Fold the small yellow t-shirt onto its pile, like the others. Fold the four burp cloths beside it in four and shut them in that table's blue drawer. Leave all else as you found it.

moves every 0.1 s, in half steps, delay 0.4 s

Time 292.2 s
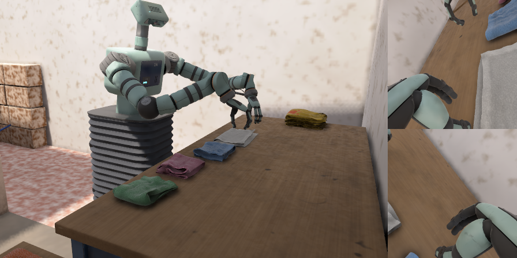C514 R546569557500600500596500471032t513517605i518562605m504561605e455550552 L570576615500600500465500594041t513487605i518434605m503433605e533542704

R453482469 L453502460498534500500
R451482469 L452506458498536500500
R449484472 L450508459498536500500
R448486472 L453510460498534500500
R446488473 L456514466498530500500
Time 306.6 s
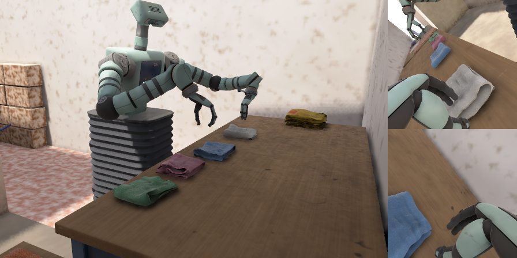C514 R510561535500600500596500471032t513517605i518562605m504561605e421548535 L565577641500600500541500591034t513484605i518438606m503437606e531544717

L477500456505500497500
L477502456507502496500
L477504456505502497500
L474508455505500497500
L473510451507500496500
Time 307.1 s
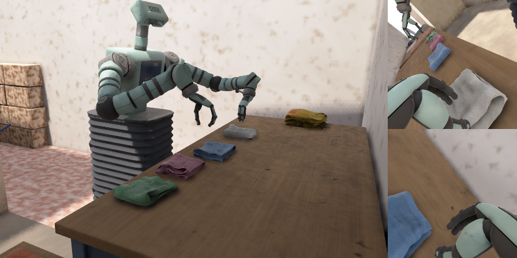C514 R510561535500600500596500471032t513517605i518562605m504561605e421548535 L560578632502600503542496591037t512485605i518436606m503435606e532543711

L476516454507500496500
L478520462507500496500
L486522477
L494520491501500498500
L496520501
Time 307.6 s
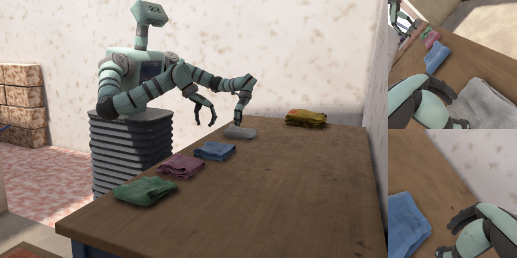C514 R510561535500600500596500471032t513517605i518562605m504561605e421548535 L554581619505599510542489590037t512485605i518436606m503435606e532543699

L499520502
L499520502
L499522502
L499518502
L499514502
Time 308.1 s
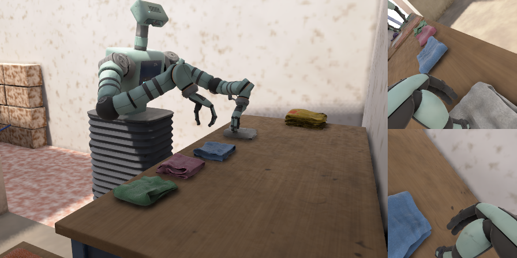C514 R510561535500600500596500471032t513517605i518562605m504561605e420548535 L551586613507599514542484589037t512485605i518436606m503435606e530545693

L499510504
L499506504
hold
Lt501501500
hold
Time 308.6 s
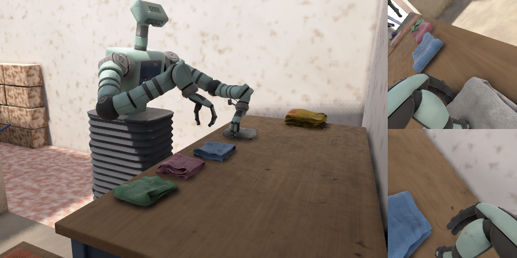C514 R510561535500600500596500471032t513517605i518562605m504561605e420548535 L551593613507599514542484589037t512485605i518436606m503435606e528547692

hold
Lt501500500i500501500m500501500
Lt500494500i500507500m500507500
Lt500488500i500512500m500513500
Li500513500m500513500
Lt501497499i500504499m500502499
Lt502479494i499512496m500507497
L498502500t504464486i499521491m501511495
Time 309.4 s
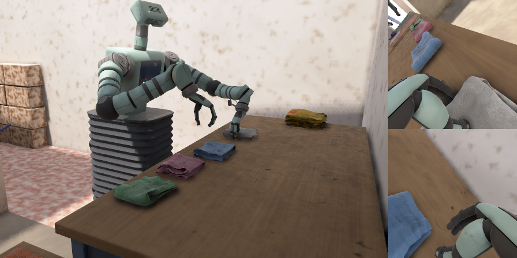C514 R510561535500600500596500471032t513517605i518562605m504561605e421548535 L551594613507599515542484589037t512485604i518436606m503436606e528548692

Lt506457479i499526488m501515494
Lt505464481i498521489
Lt505466481
Lt506466481i498520489m500509496
Lt506466481
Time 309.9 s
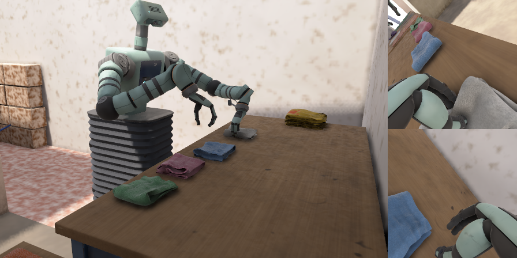C514 R510561535500600500596500471032t513517605i518562605m504561605e421548535 L551593613507599515542484589012t512475603i518452604m503450604e528547692

Lt506465481i498522489m500510496
Lm500511496
Li498522489
Lt505467483i498521490
Lt504470486i498518491m499509496
Lt504473489i498516493m499508497
Lt503476491i499514494m499507498
Lt503478492i498513495m500506498
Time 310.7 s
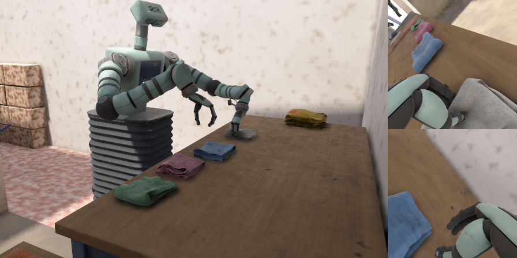C514 R510561535500600500596500471032t513517605i518562605m504561605e421548535 L551593613507599514542484589006t512472603i518454604m505453604e528547692

Lt502481494i496511496m501506498
Lt502484495i498509496m501505498
Lt502487497i500508498m501504499
Lt502490497i500506498m500503499
L501500506t501491498i499506498
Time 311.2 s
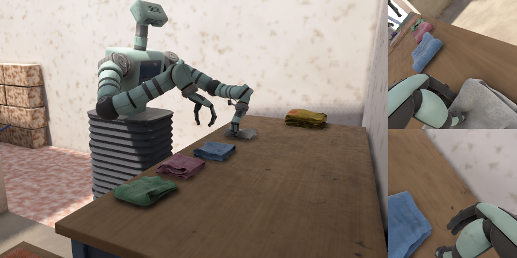C514 R510561535500600500596500471032t513517605i518562605m504561605e421548535 L551593613507599514542484589007t512473604i518453605m503453605e528547692

L501488506t501492498i499506498m500503499
L500474506t501493498i499505498
L500458508
L502450510498500500500
L503450512497500503500
L504450516497500503500t501491498i500506498
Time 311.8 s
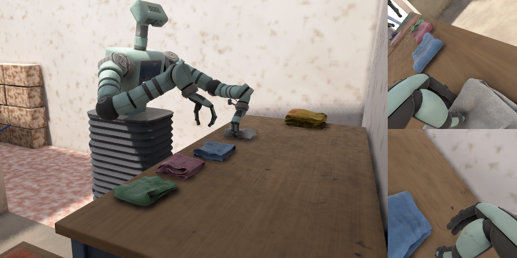C514 R510561535500600500596500471032t513517605i518562605m504561605e421548535 L551592613507599514542484589008t512473605i518452606m503453605e528547692

R499498502 L506450517496500501500t501489498m500503499
L507452519496500501500t501489497i500507498
L504454517497500503500
L504452516t501492498i499506499
L506452517498500500500t501493499i499505499
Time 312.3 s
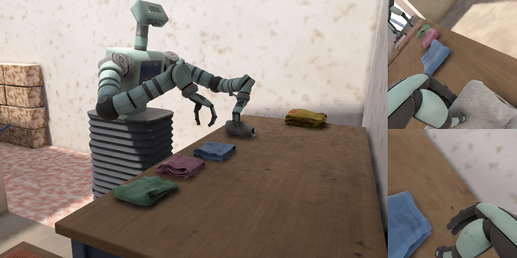C514 R510561535500600500596500471032t513517605i518562605m504561605e420548535 L552581615506599513542486590008t512474605i517453605m503453605e532542695

L504454516496500501500t501494499i499504499
L503460514
L503468512
L502474510t501494499
L500484506499500502500
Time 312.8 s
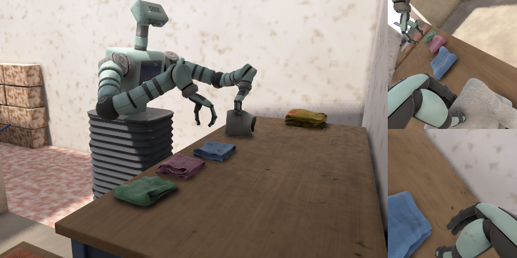C514 R510561535500600500596500471032t513517605i518562605m504561605e420548535 L554567619505599510542489590008t512474605i518453606m503453606e534536700

L499492504i500504499
hold
hold
hold
hold
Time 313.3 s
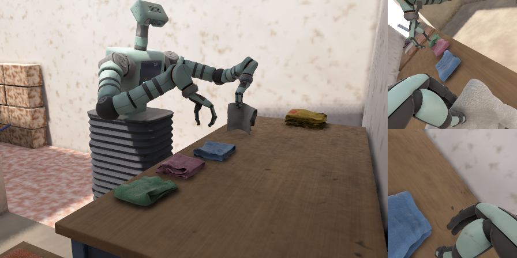C514 R510561535500600500596500471032t513517605i518562605m504561605e420548535 L555560622504600508542491590008t512474606i517453606m503453606e536532702

hold
hold
hold
hold
hold
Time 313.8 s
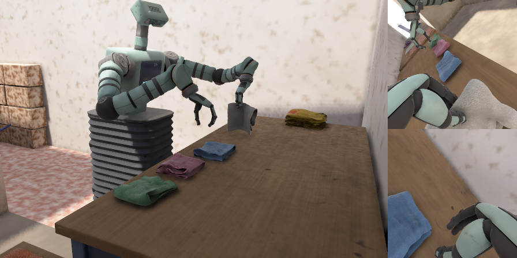C514 R510561535500600500596500471032t513517605i518562605m504561605e420548535 L555560622503600508542491590008t512474606i518452607m503453606e536532702

hold
hold
hold
hold
hold
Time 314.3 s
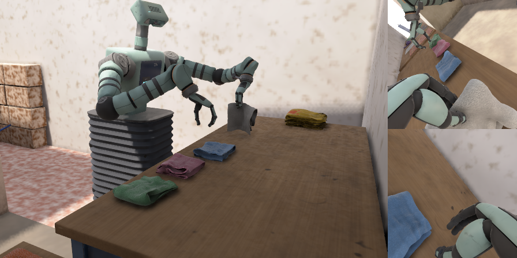C514 R510561535500600500596500471032t513517605i518562605m504561605e420548535 L555560622503600508542491590008t512474606i518452607m503453606e536532702

hold
hold
hold
hold
hold
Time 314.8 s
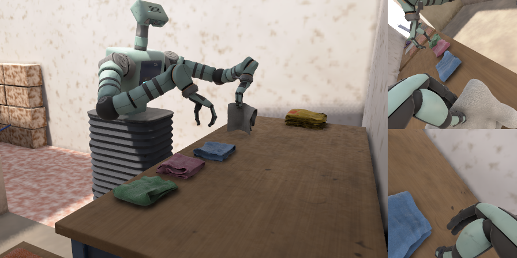C514 R510561535500600500596500471032t513517605i518562605m504561605e420548535 L555560622503600508542491590008t512474606i518452607m503453606e536532702

hold
hold
hold
hold
hold
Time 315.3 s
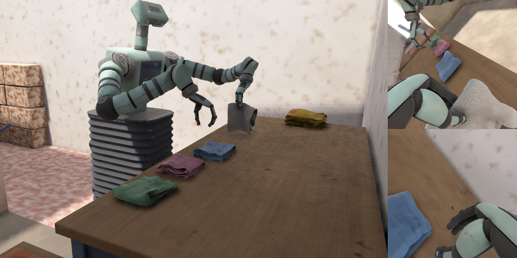C514 R510561535500600500596500471032t513517605i518562605m504561605e420548535 L555560622503600508542491590008t512474606i518452607m503453606e536532702

hold
hold
hold
hold
hold
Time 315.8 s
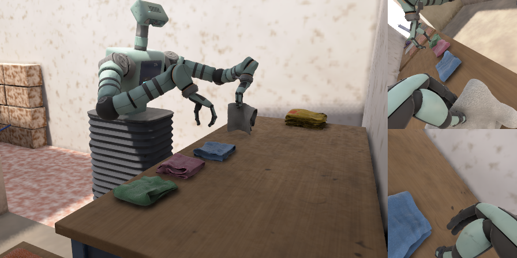C514 R510561535500600500596500471032t513517605i518562605m504561605e420548535 L555560622503600508542491590008t512474606i518452607m503453606e536532702

hold
hold
hold
hold
R492500510496494501500t500496500i500504500m500504500 L497494505
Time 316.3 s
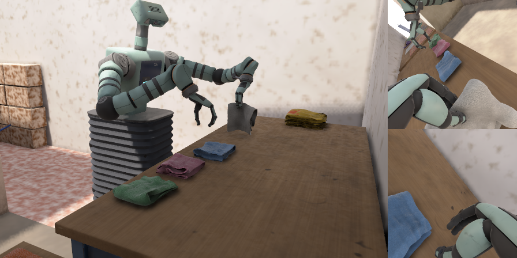C514 R510561535500600500596500471032t513517605i518562605m504561605e420548535 L555560622503600508542491590008t512474606i518452607m503453606e536532702

R485504520494486501500t500490500i500510500m500510500 L494488508
R478508528490480502500t500486500i500513500m500514500 L491484513
R473512534488476503500 L490482517
R472512536488472501500 L490482517
R472512536488472501500i500502500 L491482515
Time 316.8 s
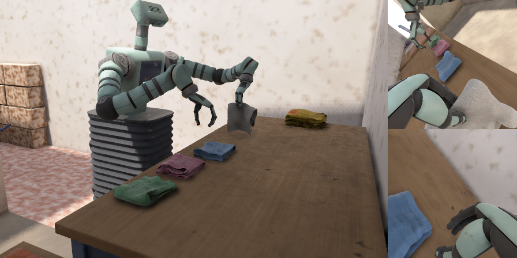C514 R509562536500600499596500472033t513517605i518562605m504562605e420549535 L555560622503600508542491590008t512474606i518452607m503453606e536532702

R472514536488474501500 L491480515
R474514535488474501500 L489480515
R472512536487472499500e480518509 L489482515
R472512536487472499500e476520512 L489482515
R472514536489474499500e476516510 L490480517
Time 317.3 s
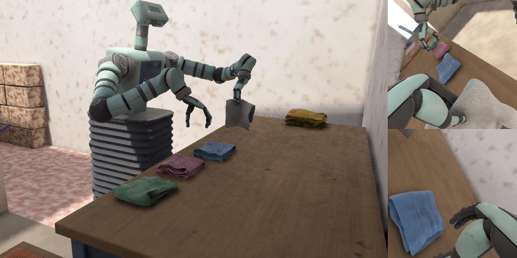C514 R503565544500599488600500495059t513503605i518575605m504576605e413551535 L552556625503600508542491590008t512474606i518452607m503453606e536530706

R470514535489474497500e474514511 L490480517
R470514535489472497500e472516511 L491482515
R471512534487472497500 L491482515
R475512531489476497500 L491484513
R478510526491480496500 L491484513
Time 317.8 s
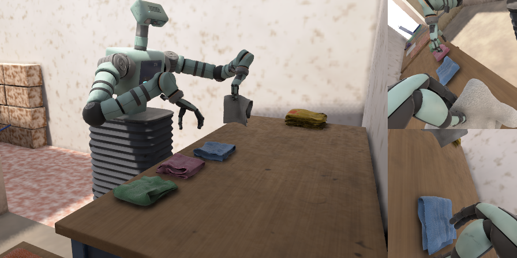C514 R496570553506597476598500521060t513503605i518575605m504576605e406555538 L550551629504600508542491590008t512474606i518452607m503453606e537528710

R481506521495484497500 L494486510
R486504516498488499500 L496490507
R492502508498494499500
hold
hold
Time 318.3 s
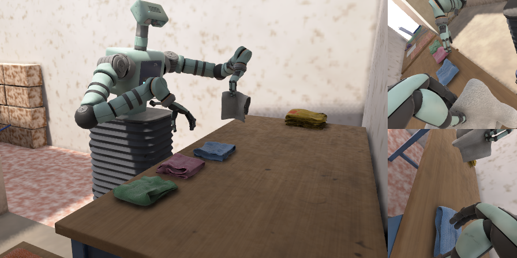C514 R489574561516593468590500544060t513503605i518575605m504576605e398558541 L548547633503600508542491590008t512474606i518452607m503453606e537526714

hold
B500499500
B498493500
B495483500
B492471501
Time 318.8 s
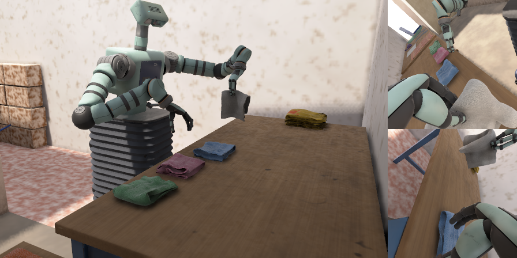C514 R487575563519593467587500549060t513503605i518575605m504576605e395559542 L548546633503600508542491590008t512474606i518452607m503453606e537525715

L490492492501500498500 B490461501
B488452501
L495496495 B486446501
B484442502
B483440502
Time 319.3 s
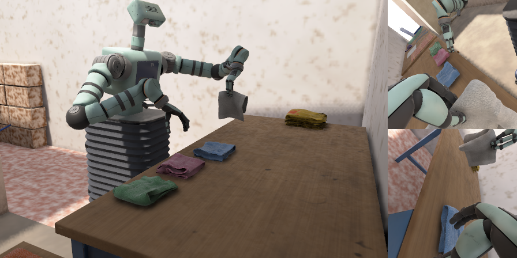C514 R481575557518593467587500549060t513503605i518575605m504576605e390559536 L542547627503600508542492590008t512474606i518452607m503453606e532525709

B484439501
B485442501
B486446501
B487453501
B489462501
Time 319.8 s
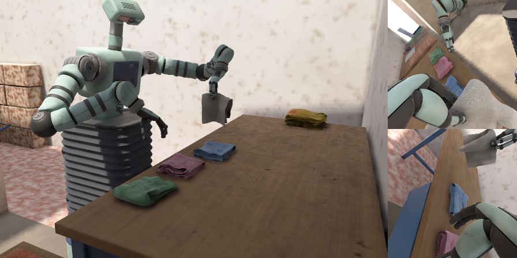C514 R460575532519593468587500550060t513503605i518575605m504576605e371559512 L520546602504600508542491590008t512474606i518452607m503453606e512525686

R502494508 B492472501
B496482500
hold
hold
hold
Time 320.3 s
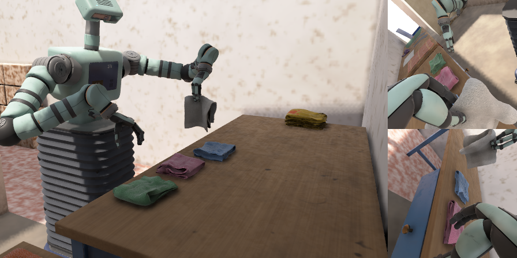C514 R443575511519593468587499550060t513503605i518575605m504576605e353559490 L502546582504600509541491591008t512474606i518452607m503453606e493525665

hold
hold
hold
hold
hold
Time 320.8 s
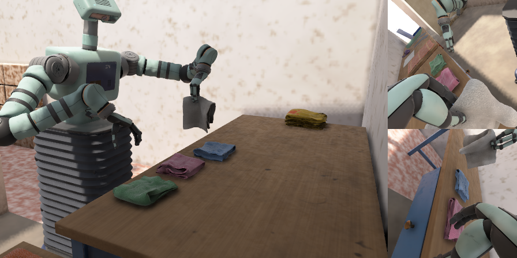C514 R442575509519593468587500550060t513503605i518575605m504576605e350559486 L502547580503600508541491591008t512474606i518452607m503453606e490525661

hold
hold
hold
hold
hold
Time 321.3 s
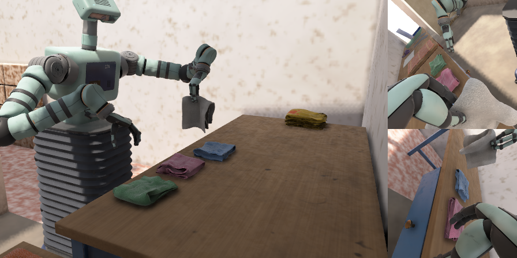C514 R441575509519593468587500550060t513503605i518575605m504576605e350559486 L501546580504600508541491591008t512474606i518452607m503453606e490525661

hold
hold
hold
hold
hold
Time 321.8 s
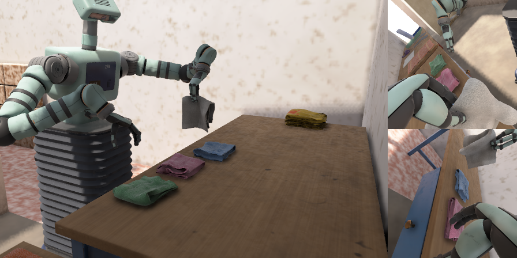C514 R441575509519593468587500550060t513503605i518575605m504576605e350559486 L501546580504600508541491591008t512474606i518452607m503453606e490525661

hold
hold
hold
hold
hold
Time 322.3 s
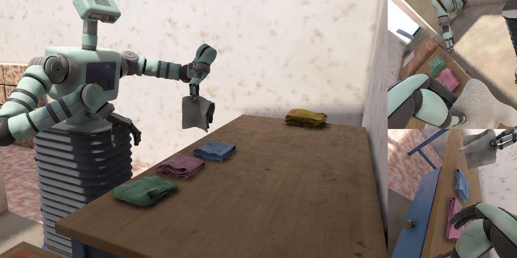C514 R441575509519593468587500550060t513503605i518575605m504576605e350559486 L501546580504600508541491591008t512474606i518452607m503453606e490525661

hold
hold
hold
hold
hold
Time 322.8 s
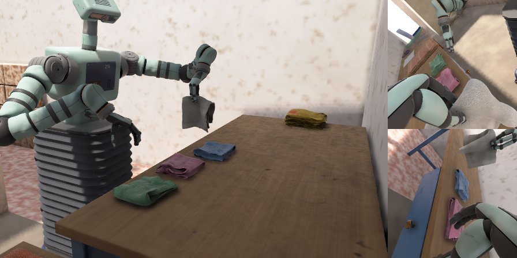C514 R441575509519593468587500550060t513503605i518575605m504576605e350559486 L501546580504600508541491591008t512474606i518452607m503453606e490525661

hold
hold
hold
hold
hold
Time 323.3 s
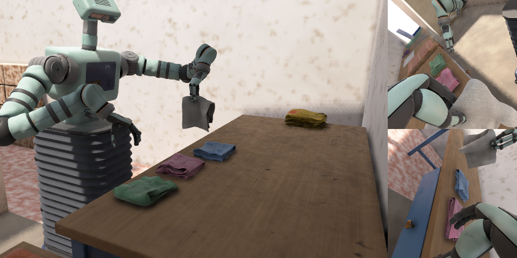C514 R441575509519593468587500550060t513503605i518575605m504576605e350559486 L501546580504600508541491591008t512474606i518452607m503453606e490525661

hold
hold
hold
hold
hold
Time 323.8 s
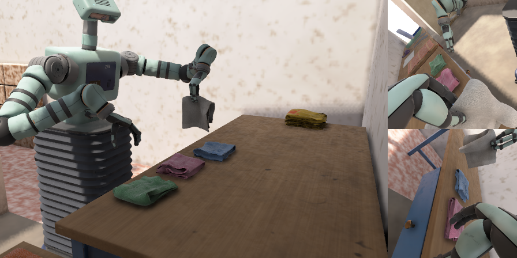C514 R441575509519593468587500550060t513503605i518575605m504576605e350559486 L501546580504600508541491591008t512474606i518452607m503453606e490525661

hold
R496506507495494497500i500498500m500498500
R493516512490488494500t500504500i500496500m500496500
R489524515487484491500
R488532519484480487500
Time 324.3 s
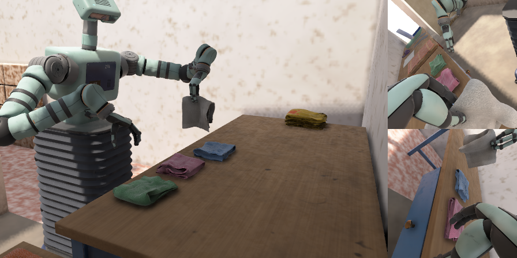C514 R441575509519593468587500550060t513503605i518575605m504576605e350559486 L501546580504600508541491591008t512474606i518452607m503453606e490525661

R490538519482478488500t500508500i500494500m500497500
R494540518482478486500t500501500i499500500m500499500
R496540517484478486500t500506500i500496500m500498500e466524537
R498542515484478486500t500497500i500503500m500501500
R500544515485480483500
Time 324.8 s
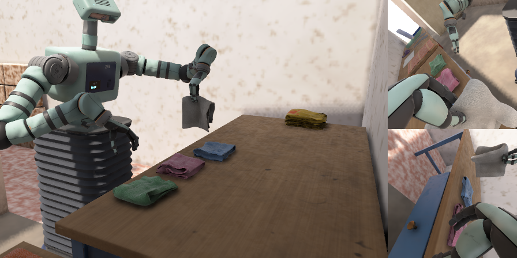C514 R440582512531587461579500562053t513506605i518572605m504572605e344563491 L501546580504600508541491591008t512474606i518452607m503453606e490525661

R500546515485480483500
R502546514485480483500
R505548511487480481500
R506550509487480481500
R510550508489482480500
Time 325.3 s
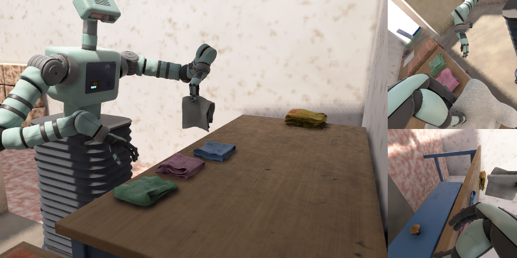C514 R440594516551575457564500576051t513508605i518571605m504571605e334569501 L501546580504600508541491591008t512474606i518452607m503453606e490525661

R514548505491484482500
R514542505492484484500
R509532504493488487500
R507522502496492491500
R502510501
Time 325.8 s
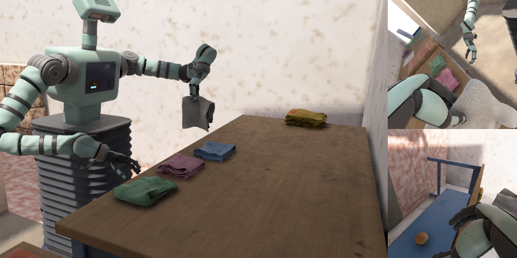C514 R443608519571558460549500587052t513507605i518572605m504572605e331568502 L501546580504600508541491591008t512474606i518452607m503453606e490525661

hold
hold
R506500499
R513504495
R519508493
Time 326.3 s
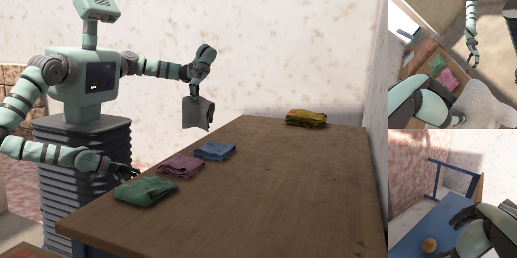C514 R446615519579550463542500591052t513507605i518572605m504572605e336567498 L501546580504600508541491591008t512474606i518452607m503453606e490525661

R522512490
R524512488
R524512490
R524512490
R522510490
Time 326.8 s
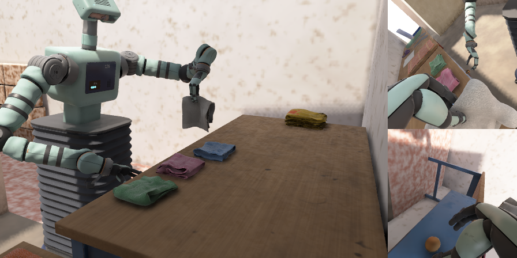C514 R449617518579550464542500591052t513507605i518572605m504572605e339567497 L501546580504600508541491591008t512474606i518452607m503453606e490525661

R517508494
R509504496
R503500497
hold
hold
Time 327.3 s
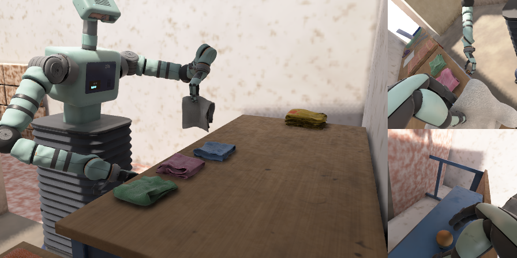C514 R456621514579550464542500591052t513507605i518572605m504572605e347568494 L501546580504600508541491591008t512474606i518452607m503453606e490525661

Rt500502500i500497500m500497500
Rt500507500i500492500m500491500
Rt500511500i500488500m500488500
Rt500511500i500488500m500488500
Rt500510500i500488500m500489500
Rt500510500i500495500m500494500
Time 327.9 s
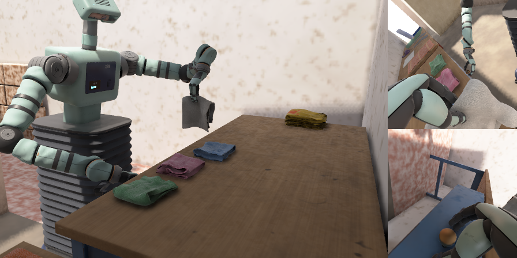C514 R457622514578550464542500591050t513507605i518571605m504570606e349567494 L501546580504600508541491591008t512474606i518452607m503453606e490525661

Rt500504500i500496500m500496500
Rt500501500i500499500
Rt501511497i500492498m500496499
Rt501515495i500490497m500495498
Rt501512496i500492497m500497498
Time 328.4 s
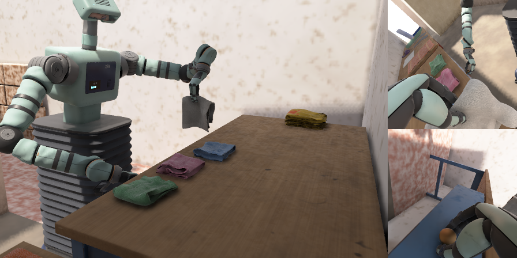C514 R457622514578550464542500591022t513521605i518556605m504555606e349567494 L501546580504600508541491591008t512474606i518452607m503453606e490525661

Rt501512497i499491498m500497499
R497496505
Rt502513496i499490497m500498499
Rt502514496
Rt502512497i500491497m500499500
Rt502510498i500492498m500501501
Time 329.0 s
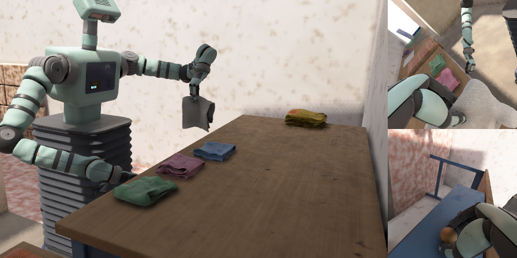C514 R458622513578550464542500591015t512524604i518553605m504550604e350567493 L501546580504600508541491591008t512474606i518452607m503453606e490525661

Rt502509498i500493498
Rt502507498i500494498
Rt501506499i500495499m500501501
Rt501504499i500496499m500502501
Rt501504499i500497499
Rt501503499
Ri500498499
Rt501505499i500497499
Rt502508499i499495499m500499500
R495496503t502511498i499493498m500498499
R491496506
R489496507t502508498m500499499
R486496510t502506499i500495499m500501501
R484496510t502505499i500496499
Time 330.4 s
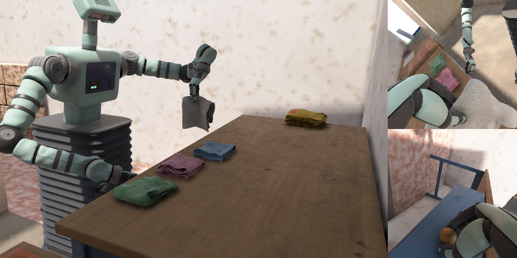C514 R457622513578550464542500591017t512523604i518553605m504551605e349567494 L501546580504600508541491591008t512474606i518452607m503453606e490525661

R482496511t503504499m500502501
R484496510t503505499i500496499
R485498508t503505499i500497499
hold
Rt501506499i500498499m500496498
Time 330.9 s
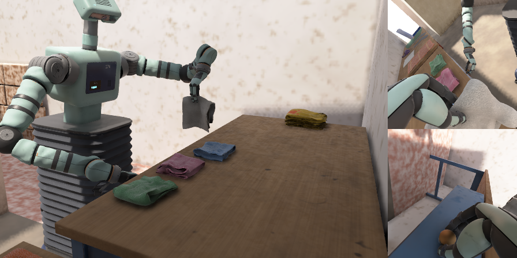C514 R456622514579550464542500591019t511521605i517555606m504550605e348568494 L501546580504600508541491591008t512474606i518452607m503453606e490525661

Rt500504499
hold
Rt500505499i500498500m500496498
Rt499506499m500495498
Rt500504500m500497499
